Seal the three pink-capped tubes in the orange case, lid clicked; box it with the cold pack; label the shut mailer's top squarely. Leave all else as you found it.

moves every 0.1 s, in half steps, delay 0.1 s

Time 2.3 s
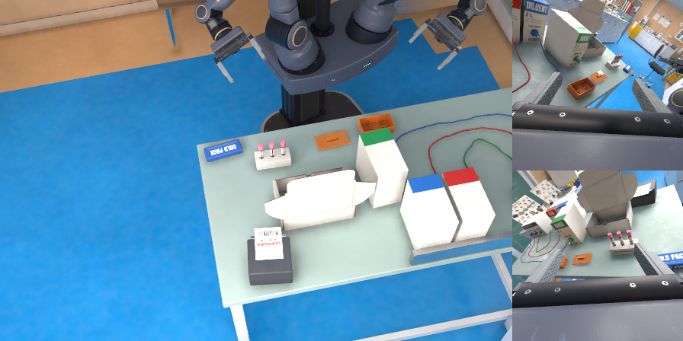C556 R473859587552528419416534458110e496787649 L609862598429519432431460560110e629795688

hold
R500494502 L500494502
R500482502e500484500 L500482502e500484500
R500466502e498466498 L500466502e500466498
R498452500e500454500 L498452500e500454500
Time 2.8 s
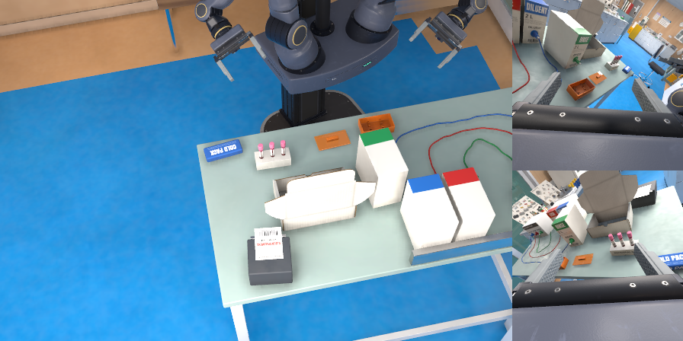C556 R473856587552528419416534458110e497786650 L609860598429519432431460560110e628794688

R498444500e508454508 L498444500e496452506
R500448502e506456506 L500446502e496454506
R500454502e502458502 L500452502e498456502
R500458502e498458498 L500456500e500458500
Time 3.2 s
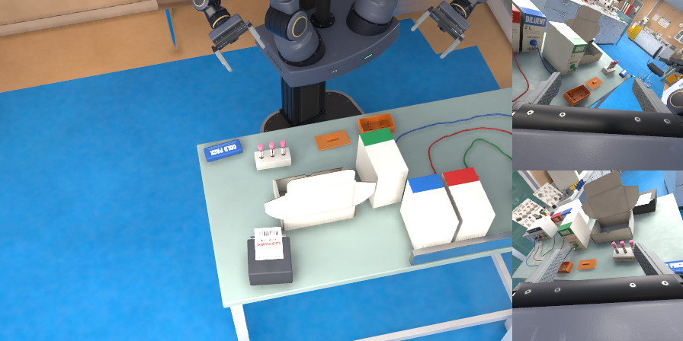C556 R473845587552529419416534458110e498777651 L609849598429519432431460560110e628784689

R500458500e498458498 L500458500e502458498
R500460502e496458498 L500462502e502458498
R500468502e490456491 L500468502e506460492
R500484502e489472489 Le506474492
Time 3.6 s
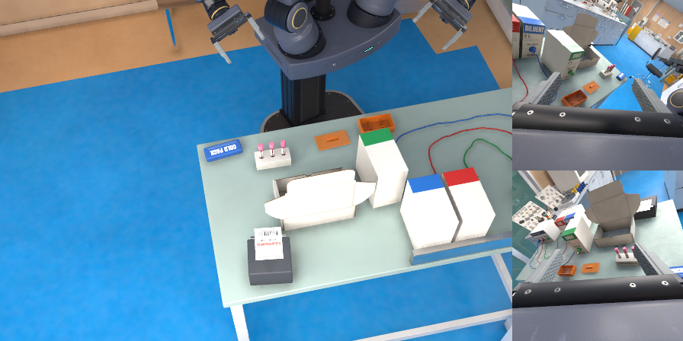C556 R473837587552528419416534458110e498768651 L609840598429519432431460560110e628775689

hold
hold
hold
L498496502
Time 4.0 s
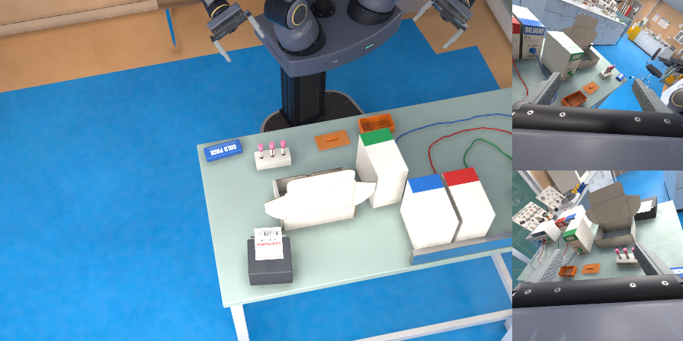C556 R473836587552528419416534458110e496764649 L609840598430519432431460560110e629772688

L496500502500500498460
L480526499505500488460
L458560494509498474460
L444582493514498465500
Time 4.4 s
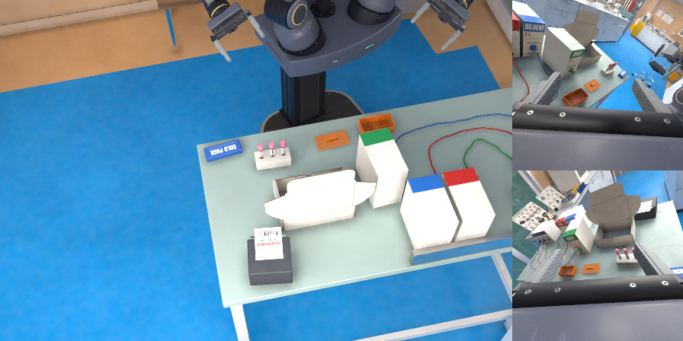C556 R473836587552528419416534458110e496764649 L607843598431524432429463559110e628772688

L442586495516498461460
L442584495516498461460
L444582493514496463460
L444584493514498461469
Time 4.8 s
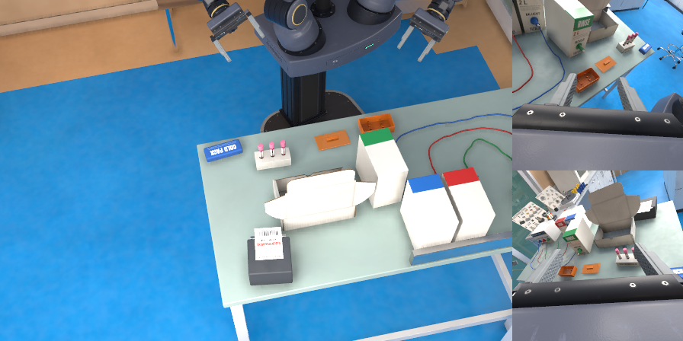C556 R473836587551528419416534458110e496764650 L594861596442549435420477555056e627771684

L446584495514498461500
L450576497514498465500e474504430
L454568499514498469500e442496423
L462556500512498473500e422492432
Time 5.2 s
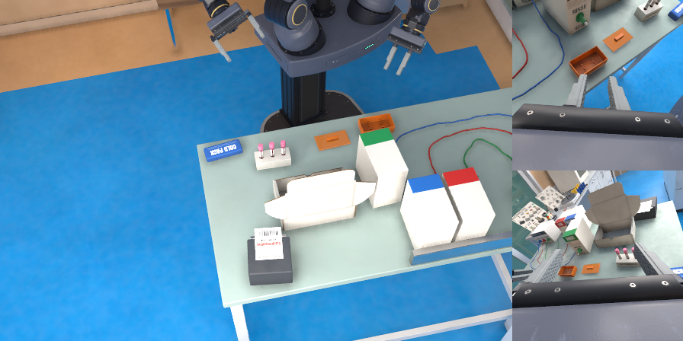C556 R473836587551528419416534458110e496764650 L584878595458568440415494553032e625773672

L480532499
hold
hold
R502498502
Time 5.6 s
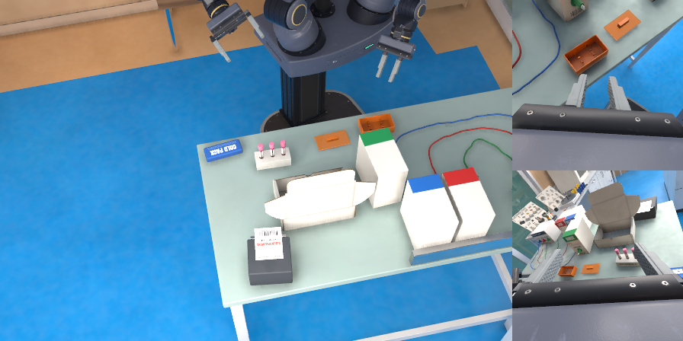C556 R473836587552528419416534458110e496764650 L580884594465574443414500552032e615772662

hold
hold
L498498502
hold
L500498502500500498500
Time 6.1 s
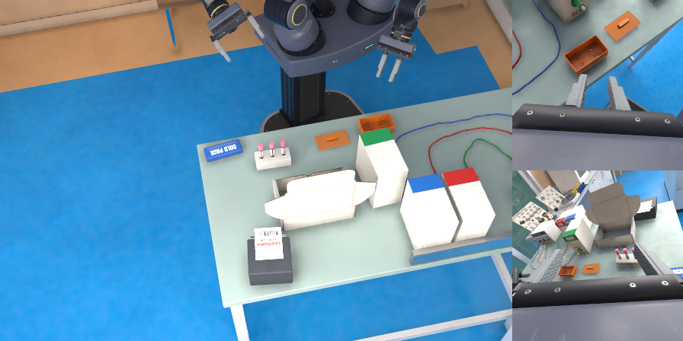C556 R473836587552528419416534458110e496764650 L580884594465574443414500552032e615772662

hold
L500498502
hold
B502496497
B505486488
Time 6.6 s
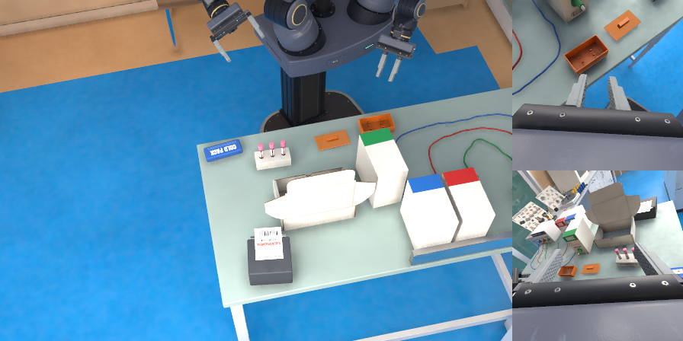C556 R473836587552528419416534458110e496764649 L580884594466574443414500552032e614771663

B510473478
L494500496500500500500 B514461468
B517451460
B519444454
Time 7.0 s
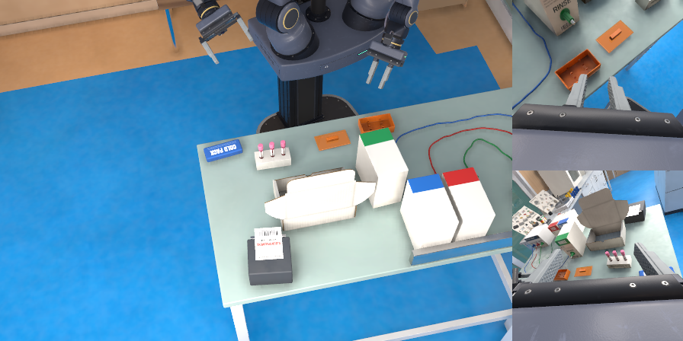C556 R461835584547528416413534463110e488764644 L568883585462574445418500557032e606771650

B520441451
B520440450
B520440450
B518446456
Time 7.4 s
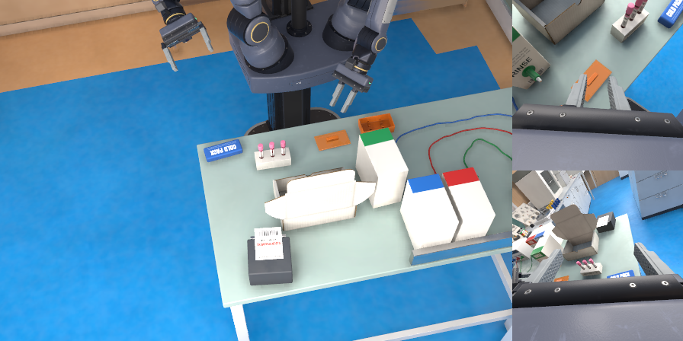C556 R430835577534528411409534476110e465764634 L536884563455574451426500568032e583771623

R502498504 B516454462
B513463470
B508476480
B504489491
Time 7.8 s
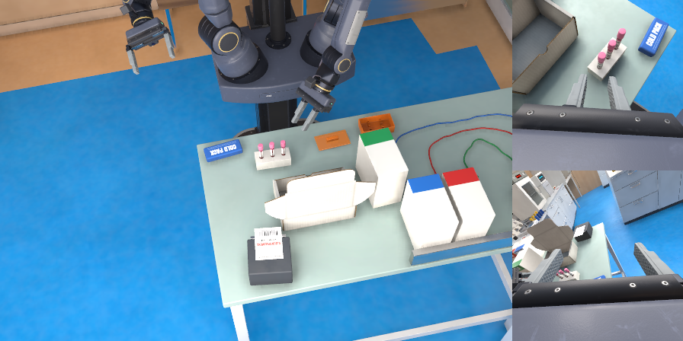C556 R404836575524528407407534486110e446764627 L507884549450574456435500576032e562771604

hold
hold
hold
hold
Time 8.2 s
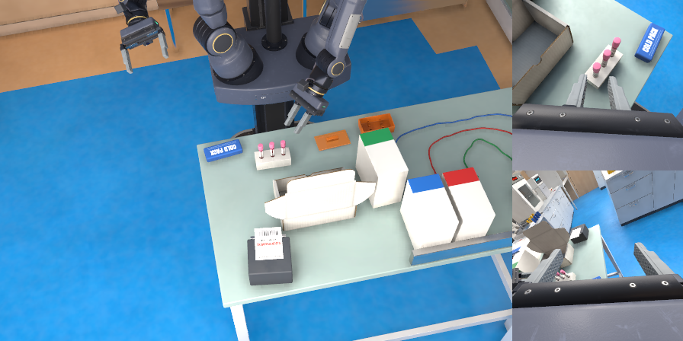C556 R401835575523528407407534488110e443764627 L504884548449574457436500577032e559771601

hold
hold
hold
L492518492
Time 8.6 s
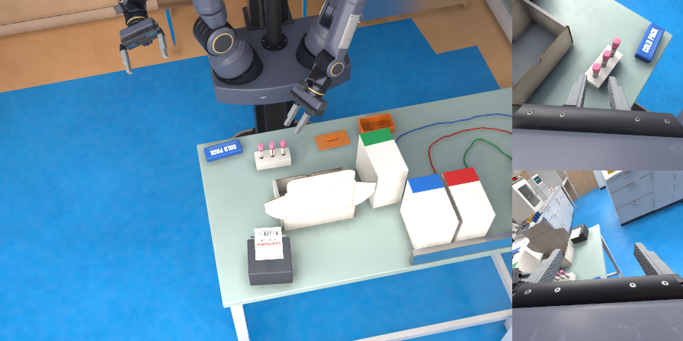C556 R401836575523528407407534488110e443764627 L504884548449574457436500577032e559771601

L483534481
L477540479
L477538479
L481534483
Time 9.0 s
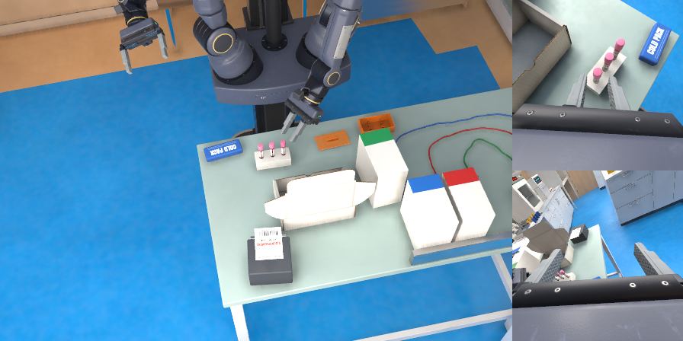C556 R401836575523528407407534488110e443764627 L500890544449574457436500577032e551774594

L483530485
L488516491
hold
hold
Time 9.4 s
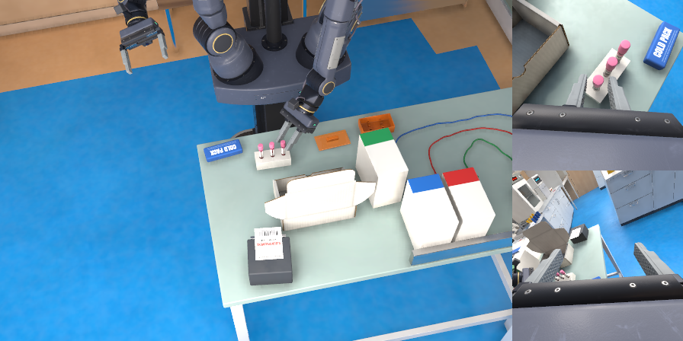C556 R401836575523529407407534488110e443764627 L497896541449574457436500577032e544778587

L502498502500498500477
hold
L502500502500500500500
hold
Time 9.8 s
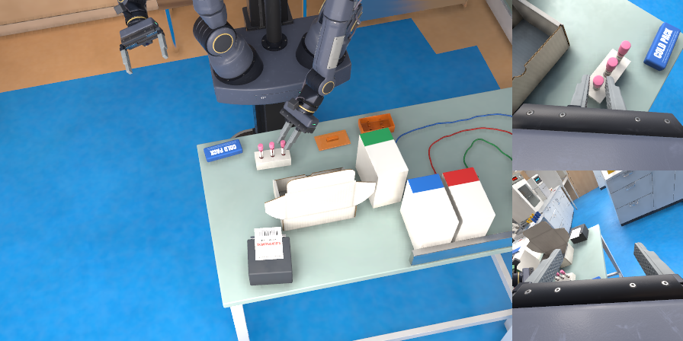C556 R401836575523528407407534488110e443764627 L497895541449574457435500576016e543778587

hold
hold
L500500502500500500494
hold
L500500502500500500504
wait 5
L500464502
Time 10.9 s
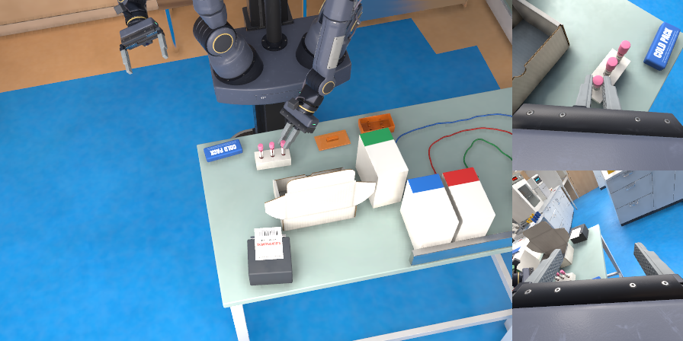C556 R401836575523528407407534488110e443764627 L497895541449574456435500576014e543778587

L502432502
L512430507502502496500
L520450509504504492500
L528466510507506488500
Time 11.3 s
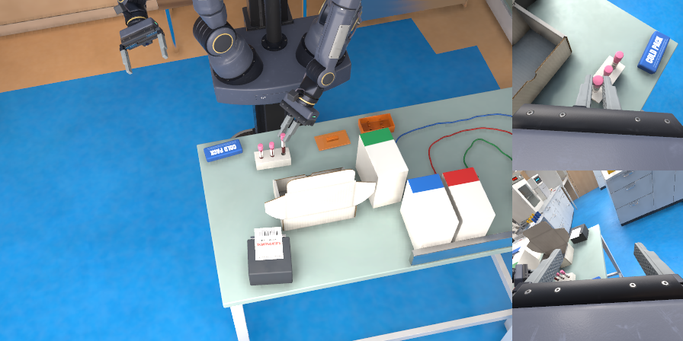C556 R401836575523528407407534488110e443764627 L497885542450575457436500577014e553773595

L538482510507506484500e618530503
L549492511507508480500e596530503
L547500517509510480500e564522506
L555502521511510477500e549516513
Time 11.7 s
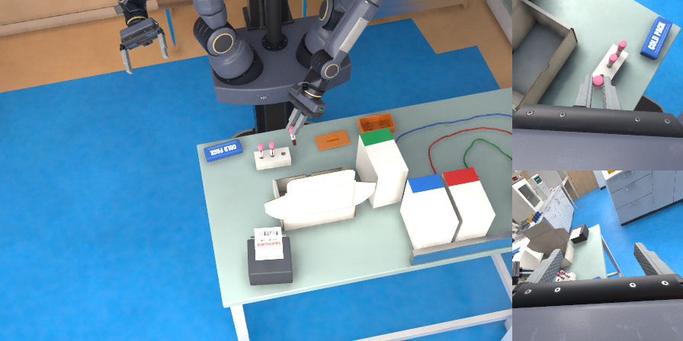C556 R401836575523528407407534487110e443764627 L505881544457582463439504579014e576778598

L573504528516514469500
L584504533518516463500
L592506535520518459500
L590512533520518459500
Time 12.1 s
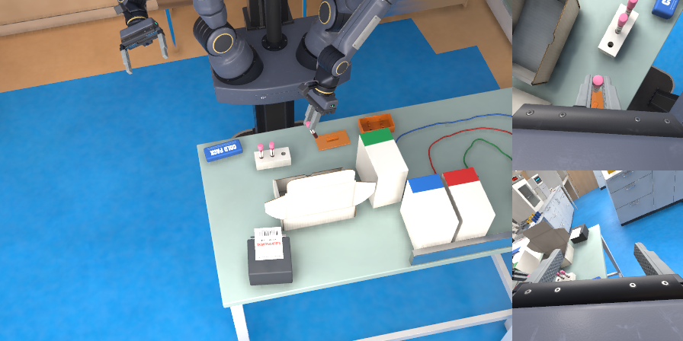C556 R401836575523528407407534488110e443764627 L520882549473593476449507585014e585780602

L594518531520518459500
L594524531518516459500
L594530531518516459500
L594536531518518459500
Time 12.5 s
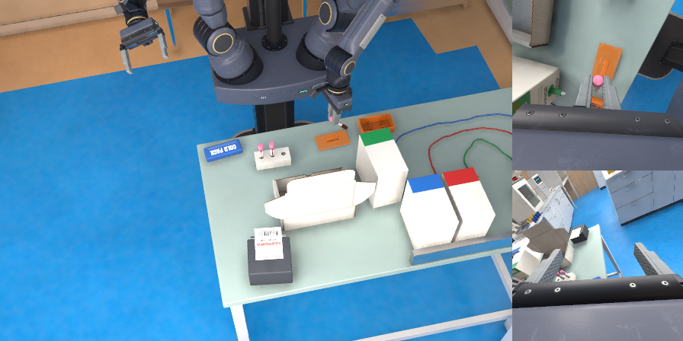C556 R401836575523528407407534488110e443764627 L539885555499600491462507592014e586780603

L593536529518518459500
L595536529518516457500
L593534529518516459500
L575528524514514467500
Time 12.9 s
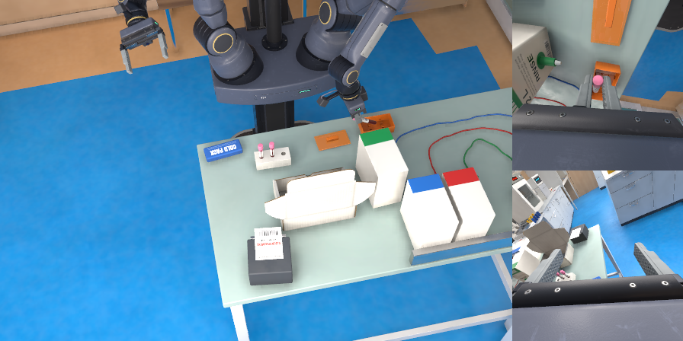C556 R401836575523528407407534488110e443764627 L559892561527596503476504597014e585782597

L537514512507508482500
hold
hold
hold
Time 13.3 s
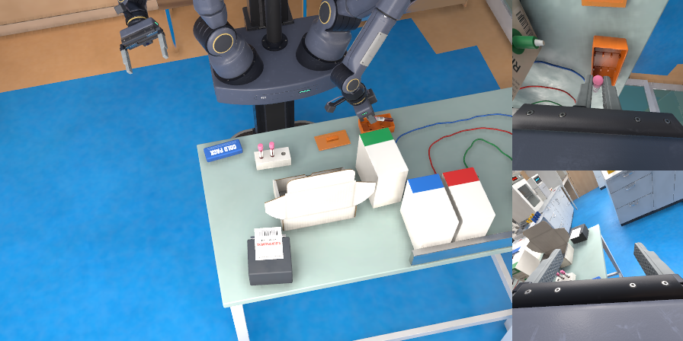C556 R401836575523528407407534488110e443764627 L568896564542591508482500598014e585785593

hold
hold
L500500502
hold
L500500502
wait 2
L498518502
L498538502500502500500
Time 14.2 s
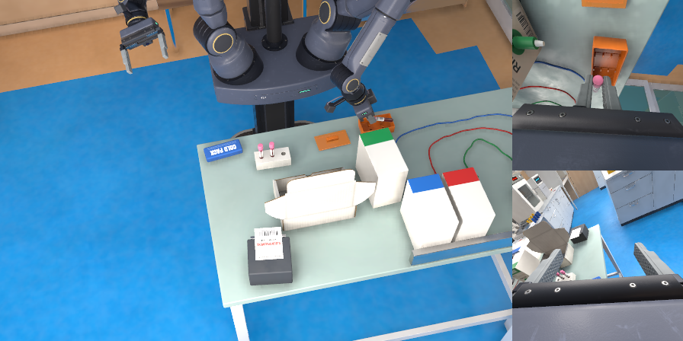C556 R401836575523528407407534488110e443764627 L568897564542591507482500598014e585785593

L498548502
L500542500500502500511
L500524500
L500508502
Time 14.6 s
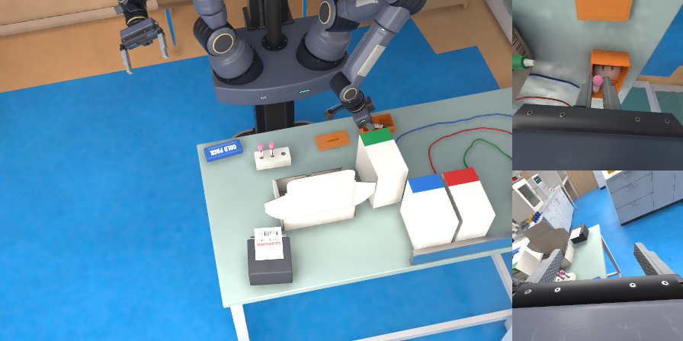C556 R401836575523529407407534488110e443764627 L568906564542591507483500599015e584790586

hold
hold
hold
L494468500498498504507
L482440497496496508500
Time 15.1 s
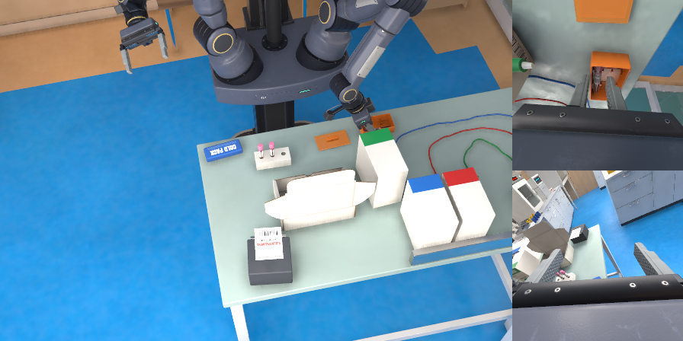C556 R401836575523528407407534488110e443764627 L568906564542591507484500599025e584791585

L454444493491492520500
L427468486486486531500
L411482479482482537500
L403484477482482541500
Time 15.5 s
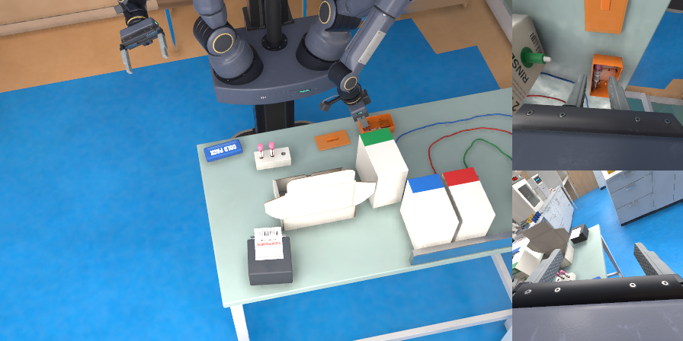C556 R401836575523528407407534488110e443764627 L559896563529596503478504597032e585784594

L401484479482482543500
L401484479480482543500
L399484478480482543500
L399482476479482545500
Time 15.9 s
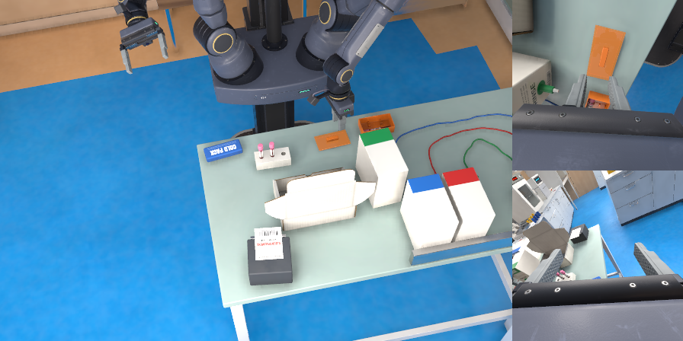C556 R401836575523528407407534488110e443764627 L539893558501600492463508593032e585782597

L401480477482482543500
L403480477480482543500
L411482477482482539500
L419482480482484537500
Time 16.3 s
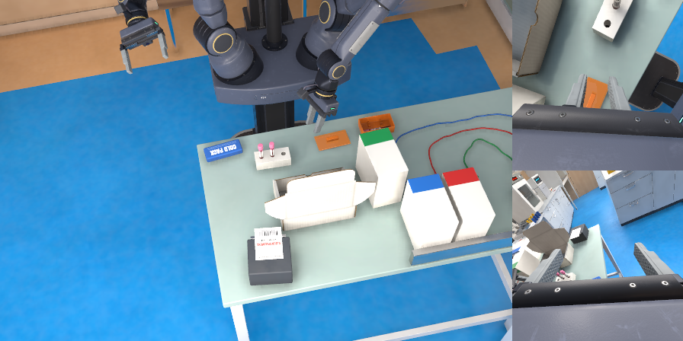C556 R401836575523528407407534488110e443764627 L518889552474593476449508586032e583781597

L431482482484486531500e434472498
L450488493491492524500e444478501
L466496500497496516500e489504487
L472494498495496512500e536530470
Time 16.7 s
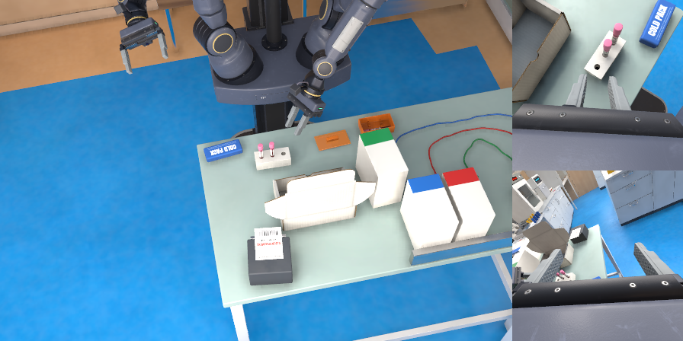C556 R401836575523528407407534488110e443764627 L504886548457583463440504580032e571777596

L474490491493494514500e552544463
L473488488491492516500e544542464
L474490493493494514500e530538470
L482492497
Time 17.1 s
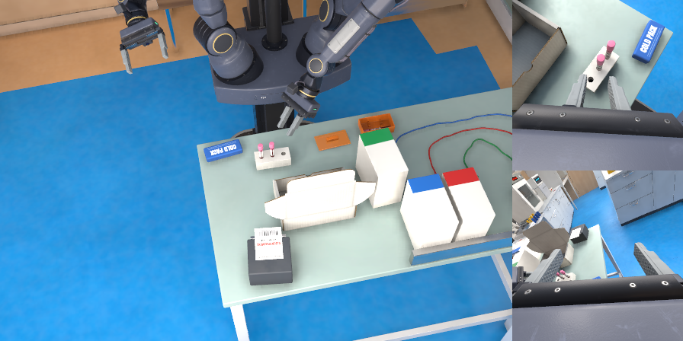C556 R401836575523528407407534488110e443764627 L498885547451577459437501577032e578784589

hold
hold
hold
hold
L498502500
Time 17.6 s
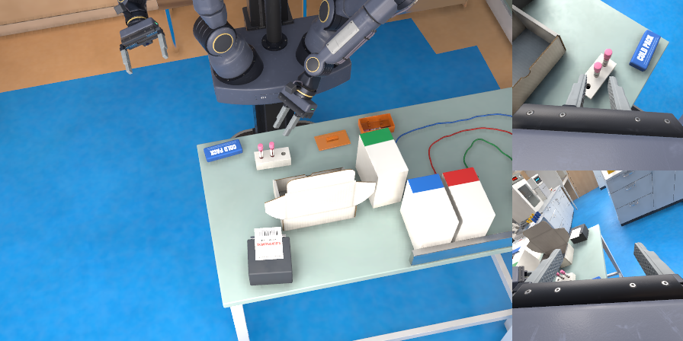C556 R401836575523528407407534488110e443764627 L496884546449575457436500577032e580786587

L488516493
L479532485500498502500
L477538479
L477534479
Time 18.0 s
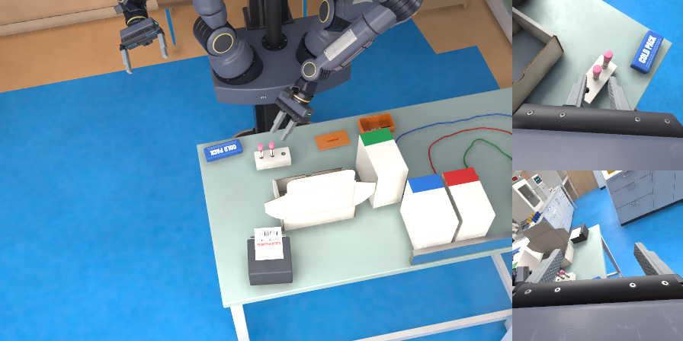C556 R401836575523528407407534488110e443764627 L492889544449574457435500576032e580791581

L479530483
L481528487
L488518491
hold
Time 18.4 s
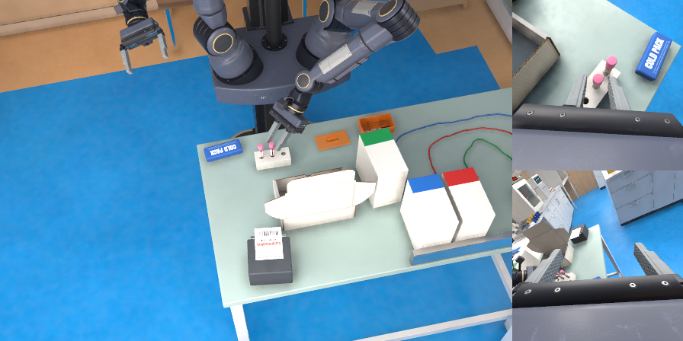C556 R401836575523529407407534488110e443764627 L488895540449574457435500576032e578800572

hold
L502498502500500500477
hold
hold
L500498502
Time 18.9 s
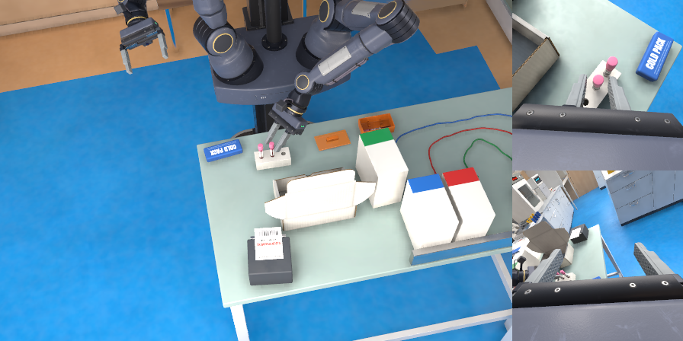C556 R401836575523528407407534488110e443764627 L488896540449574457435500576028e577801571

hold
hold
L500498502498500500494
hold
L502500502500500500504
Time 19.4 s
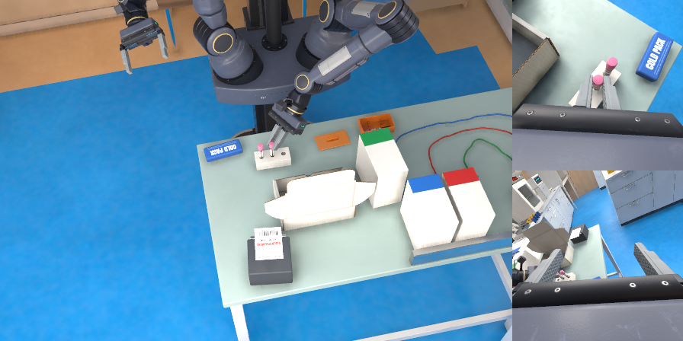C556 R401836575523528407407534488110e443764627 L488895540449574456435500576014e577801571

hold
hold
L500498502
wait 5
L502498502
hold
hold
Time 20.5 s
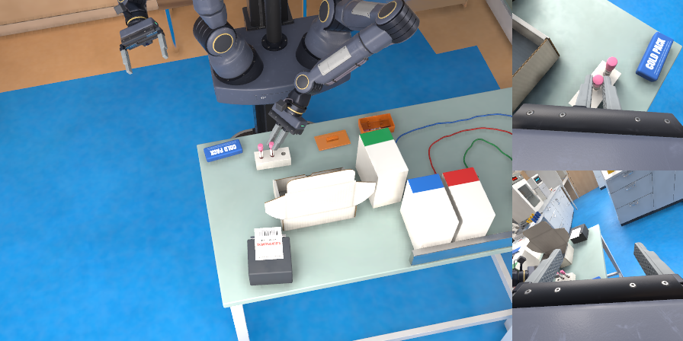C556 R401836575523528407407534488110e443764627 L488895540449574456435500576014e577801571

hold
L500464502
L504432502500502498500
L512430509502504494500
L521452513505504490500
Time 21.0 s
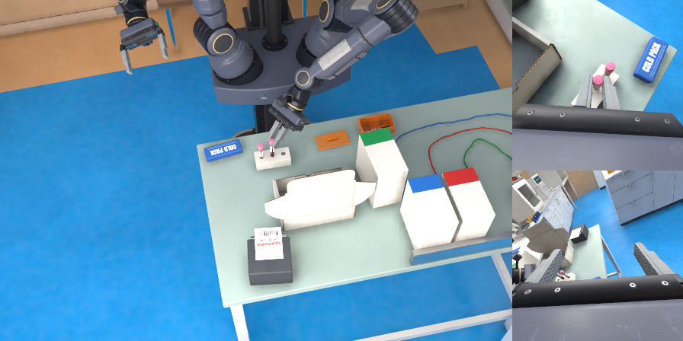C556 R401836575523529407407534488110e443764627 L488889540449574457435500576014e575793577

L525464511505504490500e452426579
L528476510503504490500e493466548
L531490512505504488500e533500516
L537504518509506486500
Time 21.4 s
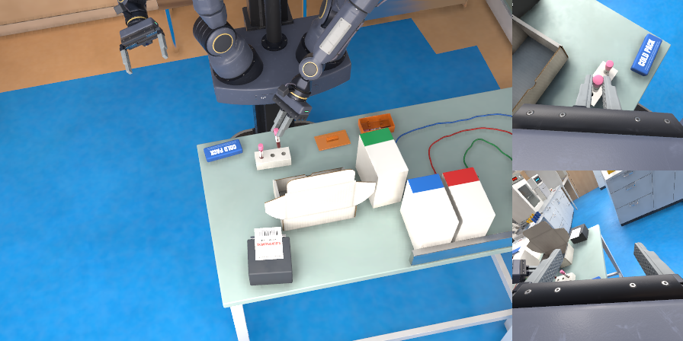C556 R401836575523528407407534488110e443764627 L493880542453579460438503578014e568778592

L537504518509506486500
L533502518507506486500
L541502520507508482500
L568504530512512473500
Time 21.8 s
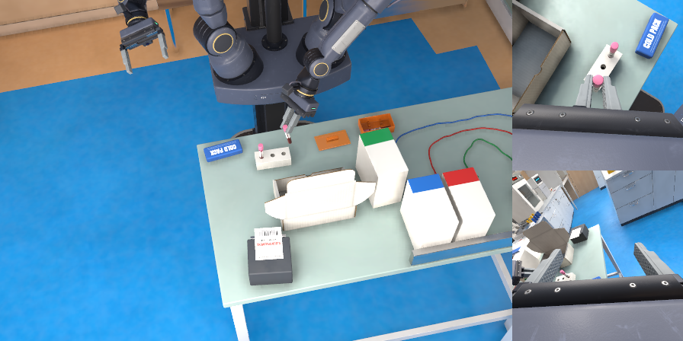C556 R401836575523528407407534488110e443764627 L500881545460585466441504581014e577781593

L592504541518516465500
L602506546520518461500
L604510546520518459500
L606516546520518457500
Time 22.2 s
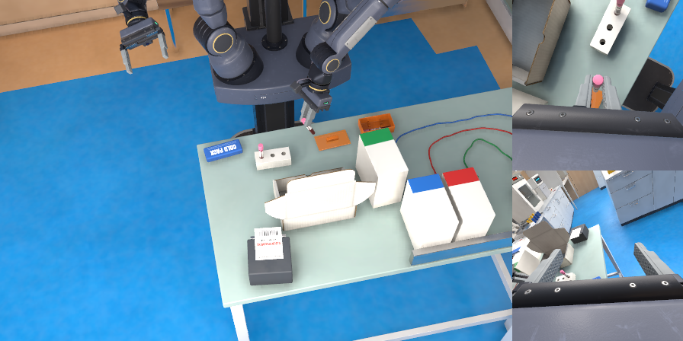C556 R401836575523528407407534488110e443764627 L517882553477595479451507587014e585782599

L604522544518518459500
L604530542518518459500
L604534542518518459500
L602536540518516459500
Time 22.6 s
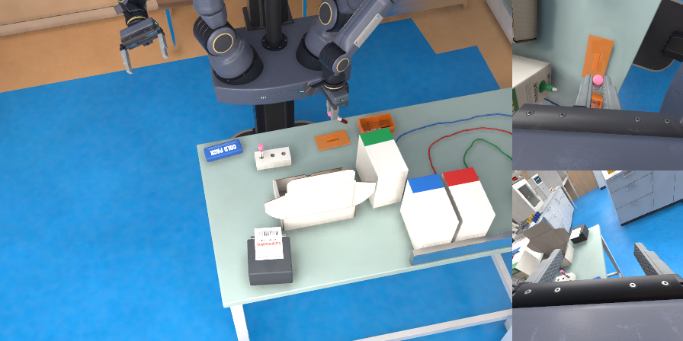C556 R401836575523528407407534488110e443764627 L539886562504600494466507594014e587781602

L604536542518516457500
L600534540516518459500
L588528535514516465500
L555516521509510476500
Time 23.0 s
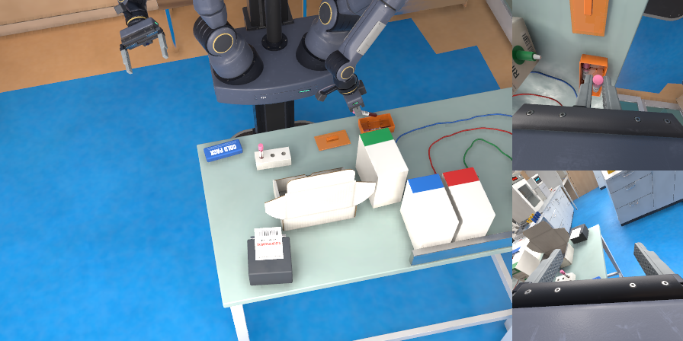C556 R401836575523528407407534488110e443764627 L560894570532595505479502598014e587783598

L518504507
L502500500500500498500
hold
L500506500
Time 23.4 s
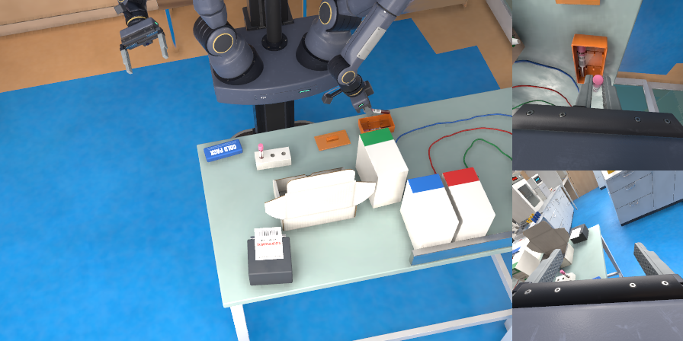C556 R401836575523528407407534488110e443764627 L567896573542591507483500599014e587785595

L498524500
L498540500
L498546500
L500538500500500500511
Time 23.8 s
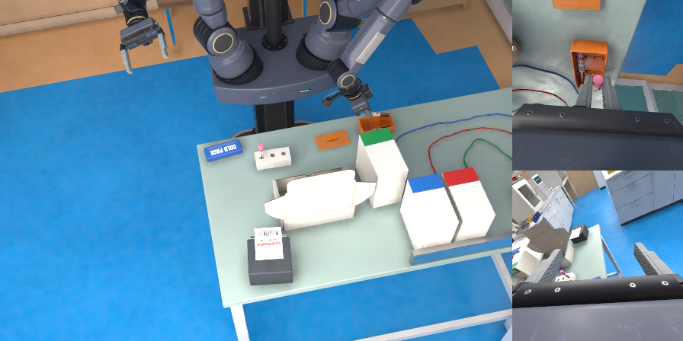C556 R401836575523528407407534488110e443764627 L567901572542591507483500599014e587788591

L500522500
hold
hold
hold
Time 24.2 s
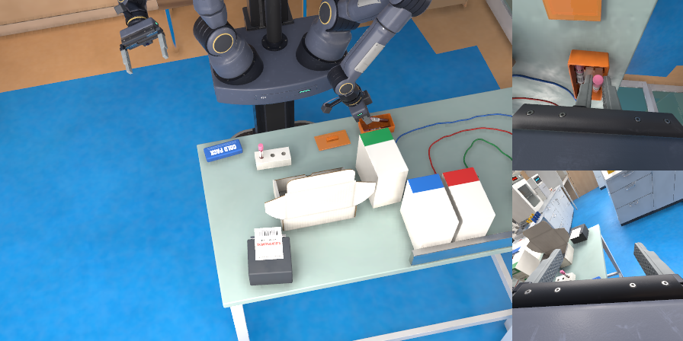C556 R401836575523528407407534488110e443764627 L566906572542591508483500599014e587792586

hold
hold
hold
L494468500498500504507
L482440497496498508500
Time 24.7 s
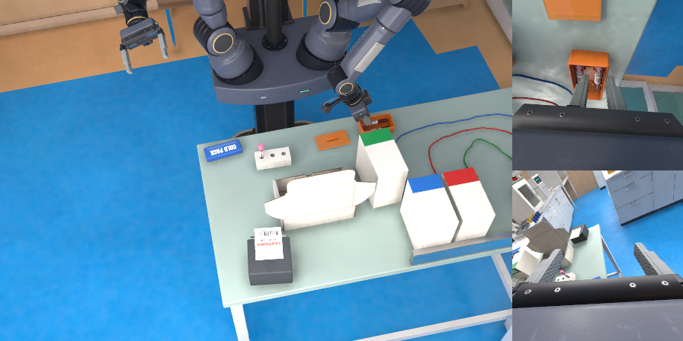C556 R401836575523528407407534488110e443764627 L566906572542591508483500599025e587792586

L451444487491492520500e503466552
L417468475486486531500
L400482466482482539500
L394486466480482541500
